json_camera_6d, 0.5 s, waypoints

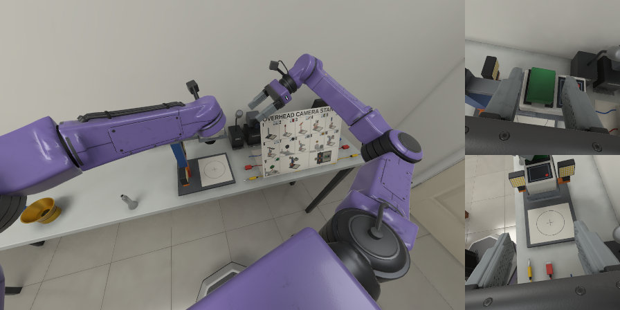R 88 -164 584, -75 56 34, -25 -73 64, 74. L -101 -120 552, -20 -16 97, 97 -19 16, 50. Base. Camera 658, 0 -66 -75
{"right": {"position": [0.088, -0.164, 0.584], "rotation": [-0.607, -0.396, -0.689, -0.253, -0.725, 0.640], "gripper": 0.074}, "left": {"position": [-0.101, -0.120, 0.552], "rotation": [-0.159, -0.969, -0.189, 0.968, -0.191, 0.164], "gripper": 0.050}, "base": [0.000, 0.000, 0.000]}

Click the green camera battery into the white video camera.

{"right": {"position": [0.088, -0.164, 0.583], "rotation": [-0.606, -0.397, -0.690, -0.253, -0.726, 0.639], "gripper": 0.074}, "left": {"position": [-0.085, -0.131, 0.444], "rotation": [-0.158, -0.969, -0.187, 0.968, -0.190, 0.165], "gripper": 0.050}, "base": [0.000, 0.000, 0.000]}
